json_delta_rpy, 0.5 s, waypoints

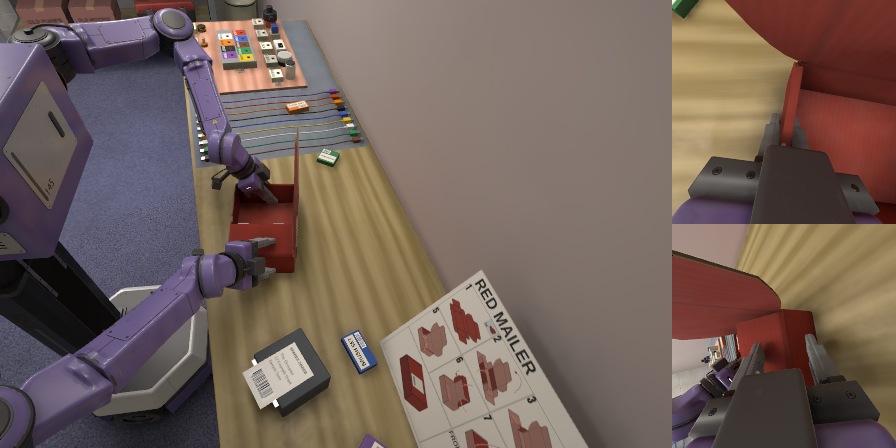R 520 -132 90, 54 57 -62, -6 -71 -70, 60. L 537 108 24, 50 -1 -87, -8 -100 -3, 14. Base. Camera 539 -612 832, 16 60 -79, 98 -15 9

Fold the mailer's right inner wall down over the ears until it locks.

{"right": {"position": {"x": 4.7, "y": 23.4, "z": -3.7}, "rotation": {"roll": -21.9, "pitch": 1.8, "yaw": -0.4}}, "left": {"position": {"x": 2.8, "y": 0.3, "z": -8.3}, "rotation": {"roll": 1.4, "pitch": -1.9, "yaw": 0.0}, "grip": 0.00}}
